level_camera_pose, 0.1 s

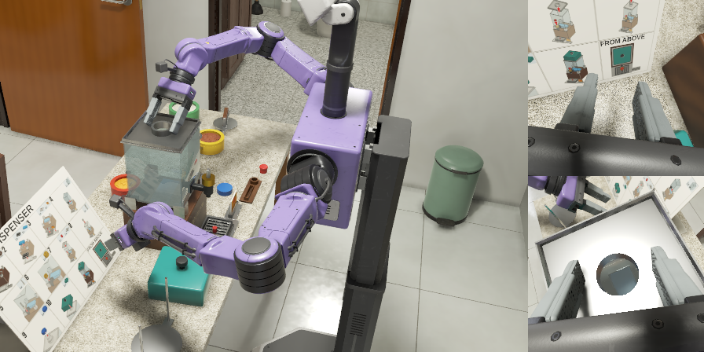R -233 836 1412, -34 70 -62, -88 0 47, 74. L -323 1048 1182, -55 71 44, 62 0 78, 40. Base. Camera 1206, 3 57 82, 100 -5 0
R442709603466570438412500547074 L419762545445571544562500578040 B500500500

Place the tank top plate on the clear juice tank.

R442709603466571438412500547074
